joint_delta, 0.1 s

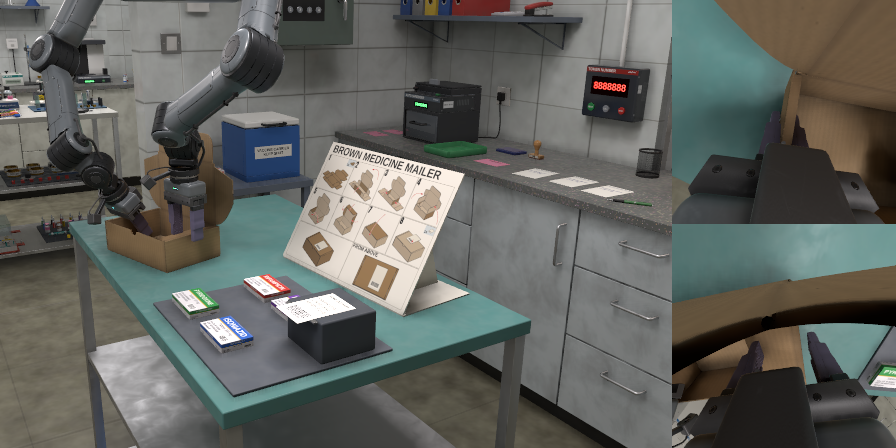R joints -37 24 -70 97 47 -51 33, -83 -81 75, 0 0 -100, -7 -100 0, 64. L joints -27 22 -90 68 67 -20 45, -44 129 26, 53 -3 -85, -7 -100 0, 13. Torso joints 756. Base. Camera -1092 -1242 560, 77 56 -29, 59 -81 1

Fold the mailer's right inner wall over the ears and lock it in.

R499503525473447519536501 L500487501469505518511487 B500500500
